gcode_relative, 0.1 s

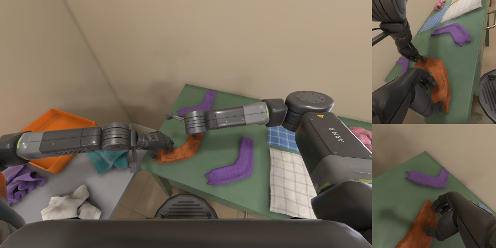R 425 -50 899, 0 0 -100, 94 -34 0, 42, tips 15 18 125, 21 75 125, 4 75 125, -13 76 122, -28 78 109. L 306 101 900, 0 0 -100, -48 88 0, 43, tips 15 -18 124, 21 -76 126, 4 -76 125, -13 -76 122, -28 -78 109. Base. Head 0 52. Camera 75 1 1414, 60 0 -80, 0 -100 0

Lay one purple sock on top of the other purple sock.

T1 G91 G1 X6.1 Y-5.1 Z9.8 A0.0 B0.0 C0.6 S42.1
T2 G91 G1 X3.9 Y0.2 Z9.8 A0.0 B0.1 C1.8 S42.6
